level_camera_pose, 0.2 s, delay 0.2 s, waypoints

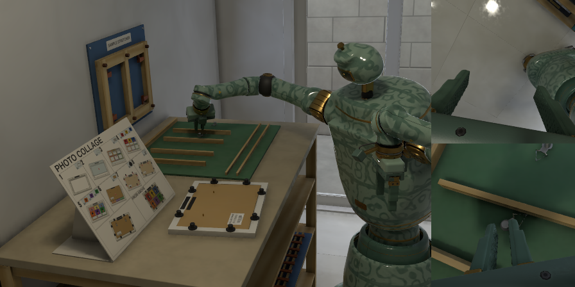R -111 736 2209, -13 81 56, 97 -1 24, 16. L 405 660 1311, -1 100 0, -4 0 100, 86. Base. Camera 791, -2 35 94, 100 6 0
R472684802487581556597499524016 L601665578499600500496500600086 B500500500

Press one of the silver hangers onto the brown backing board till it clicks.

R472690805486581556597499525016
